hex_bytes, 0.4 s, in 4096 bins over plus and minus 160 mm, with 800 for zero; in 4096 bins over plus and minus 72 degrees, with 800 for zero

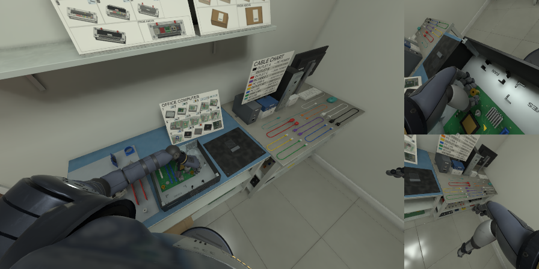R 513 354 106, 0 100 0, 37 0 93, 96, tips 15 -12 123, 21 106 124, 4 106 125, -13 107 122, -28 104 102. L -59 745 346, -13 99 -3, -98 -13 -18, 19, tips 17 -29 123, 24 -62 124, 5 -65 125, -10 -42 57, -22 -41 52. Base. Camera 788, 0 76 65, 100 0 0

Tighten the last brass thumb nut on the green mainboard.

8008008008008008000008008008008008008008008008008008008008008008007F67FD7FD7FF88C3AEC707F180C80F8007EB80D8007F4802802811826809817823800800800
